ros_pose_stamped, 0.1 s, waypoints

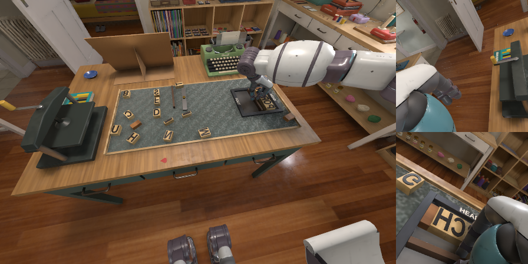R 706 -465 35, 0 0 -100, -17 -99 0, 0, tips 22 45 153, 24 70 155, 9 56 78. L 370 563 395, 0 1 -100, -88 -48 0, 119, tips 22 14 152, 30 -130 154, 6 -130 154. Base. Camera 220 -16 562, 53 -12 -84, -23 -97 0
right_pose: {position: {x: 0.7060, y: -0.4647, z: 0.0353}, orientation: {x: -0.997, y: 0.083, z: 0.000, w: 0.002}}
right_gripper: {position: 0.0000}
right_thumb: {thumb_x: 0.0217, thumb_y: 0.0453, thumb_z: 0.1530}
right_index: {index_x: 0.0245, index_y: 0.0701, index_z: 0.1551}
right_middle: {middle_x: 0.0090, middle_y: 0.0562, middle_z: 0.0784}
left_pose: {position: {x: 0.3699, y: 0.5633, z: 0.3950}, orientation: {x: -0.860, y: 0.510, z: 0.002, w: 0.002}}
left_gripper: {position: 0.1190}
left_thumb: {thumb_x: 0.0215, thumb_y: 0.0136, thumb_z: 0.1519}
left_index: {index_x: 0.0299, index_y: -0.1296, index_z: 0.1536}
left_middle: {middle_x: 0.0058, middle_y: -0.1302, middle_z: 0.1545}
base: {forward: 0.0000, left: 0.0000, turn_left: 0.000}

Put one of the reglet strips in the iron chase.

right_pose: {position: {x: 0.7049, y: -0.4650, z: 0.0332}, orientation: {x: -0.996, y: 0.092, z: 0.000, w: 0.001}}
right_thumb: {thumb_x: 0.0240, thumb_y: 0.0569, thumb_z: 0.1492}
right_index: {index_x: 0.0262, index_y: 0.0586, index_z: 0.1515}
right_middle: {middle_x: 0.0090, middle_y: 0.0562, middle_z: 0.0783}
left_pose: {position: {x: 0.3697, y: 0.5631, z: 0.3951}, orientation: {x: -0.860, y: 0.510, z: 0.002, w: 0.002}}
base: {forward: -0.0001, left: 0.0000, turn_left: 0.000}
